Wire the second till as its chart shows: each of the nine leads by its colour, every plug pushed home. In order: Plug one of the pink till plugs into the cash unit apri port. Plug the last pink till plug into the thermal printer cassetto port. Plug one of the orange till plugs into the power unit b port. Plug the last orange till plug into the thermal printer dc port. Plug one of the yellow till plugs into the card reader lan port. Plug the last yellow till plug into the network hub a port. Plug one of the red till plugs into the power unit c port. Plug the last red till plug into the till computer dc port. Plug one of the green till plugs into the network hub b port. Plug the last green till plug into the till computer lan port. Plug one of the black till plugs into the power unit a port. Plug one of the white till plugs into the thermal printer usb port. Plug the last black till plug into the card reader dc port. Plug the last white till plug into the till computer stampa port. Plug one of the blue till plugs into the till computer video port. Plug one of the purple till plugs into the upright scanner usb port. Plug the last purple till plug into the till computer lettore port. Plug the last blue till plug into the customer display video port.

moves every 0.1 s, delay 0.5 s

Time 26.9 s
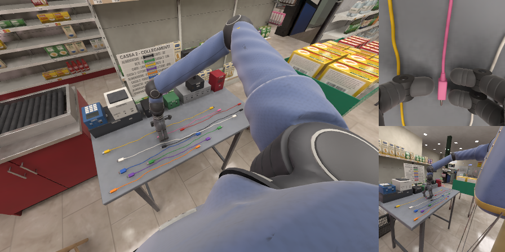C550 R450691381493600495551499414018t500479658i515519660m485519660e545546402 E464550

R500498499
R500498499i500502501
Ri500501501
hold
hold
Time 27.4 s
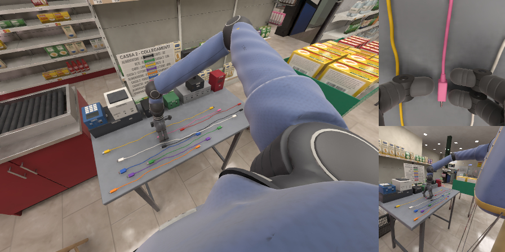C550 R450691381493600495551499414018t500479658i515519659m485519660e545547402 E464550

hold
Rt500503500i500498500m500498500
R499499498t500505500i500495500m500495500
hold
Rt500504500i500495500m500495500
R500499499t500503500i500496500m500495500
Rt500498500i500496500m500500499
Rt500500499i500499500m500499499
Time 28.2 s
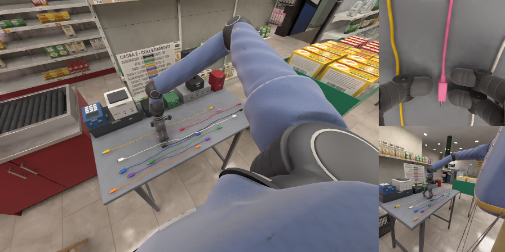C550 R450691381493600495551499414016t500480658i515519660m485519660e545546402 E464550

Rt500506496i500495498m500494497
Rt500512493i500492495m500490495
Rt500513492i500490494m500488494
Rt500513493i500491495
hold
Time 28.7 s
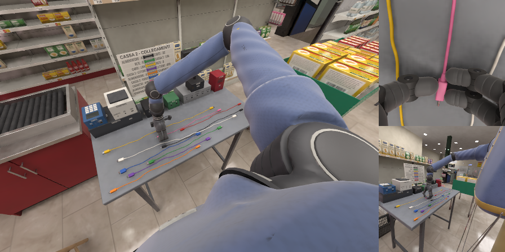C550 R450691381493600495551499414008t500483659i515513660m485514660e545547402 E464550

Ri500491496
hold
hold
hold
hold
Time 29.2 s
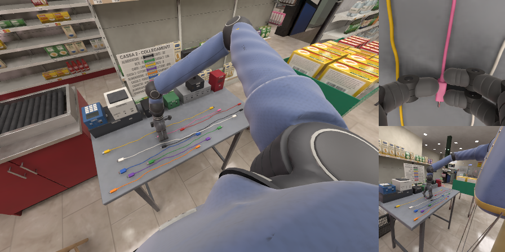C550 R450691381493600495551499414005t500485658i515511659m485513659e545547402 E464550

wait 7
R500490499
R498481498500501500500
R494473497500509500500
R488471495500518500500
R479474494499526500500e491492500
R471480493499531500500
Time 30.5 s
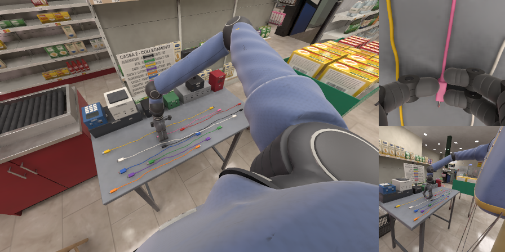C550 R450690381493600495551499414004t500485658i515511659m485513659e546546402 E464550

R467487492499533499500
R465493491499533500500
R464497493500533500500e468509499
R464500496500533500500e466510498
R464502502500532500500e469512498
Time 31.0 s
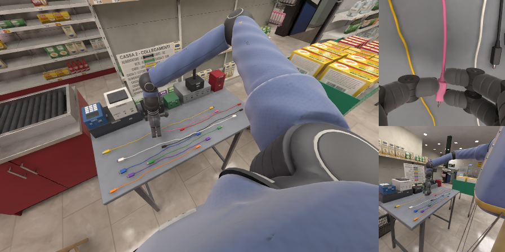C550 R441677379491600497517498401004t500485658i515511659m485513659e542541402 E464550

R466504508500532501500
R469506515500533501500
R474509519500532501500e477516497
R477508523500524501500e479512497
R481507524501516500500
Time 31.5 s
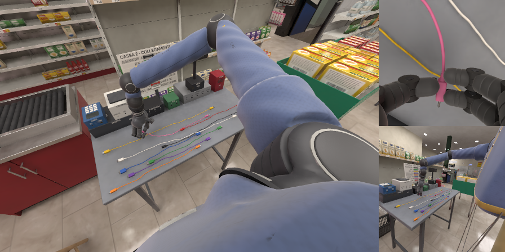C550 R422677378492600501456497410004t500485658i515511659m485513659e525547401 E464550

R486506521501508500500
R490505516
R495502509
hold
hold
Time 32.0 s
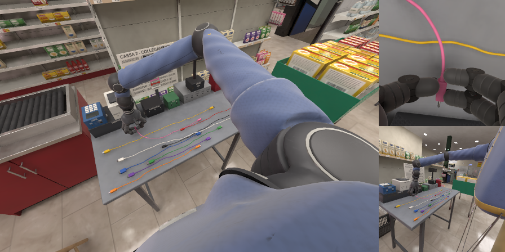C550 R408681389493600504419497442004t500485658i515511659m485513659e513552399 E464550

hold
R495498503500500501500
R490498508500501501500
R489499510
R491499511
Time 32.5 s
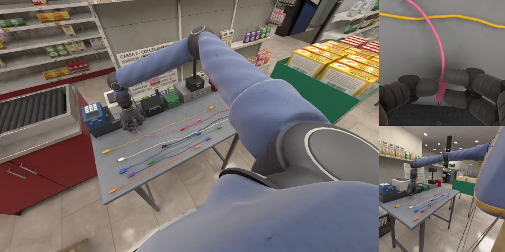C550 R406683394493600505418497443004t500485658i515511659m485513659e511554398 E464550

R494498509
R496497506
R497498504e493500499
R497498504e493500499
Re497500499
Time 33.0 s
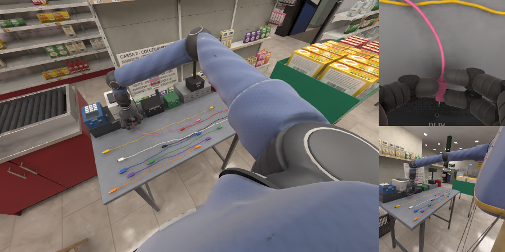C550 R402683398492600505417496444004t500485658i515511659m485513659e508554397 E464550

hold
hold
hold
R498498500
R498498502
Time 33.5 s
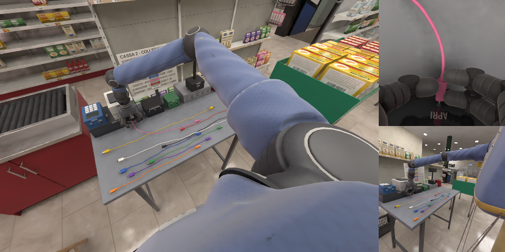C550 R400683401492600505417496444004t500485658i515511659m485513660e507554397 E464550

hold
hold
hold
R499498499
R499498500
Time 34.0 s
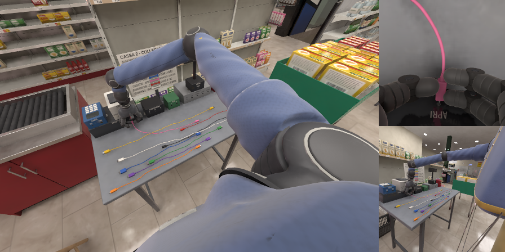C550 R400683402492600505417496444004t500485658i515511659m485513660e506554397 E464550

R498498502
R496498505
R494498508
R494498509
R495499507
hold
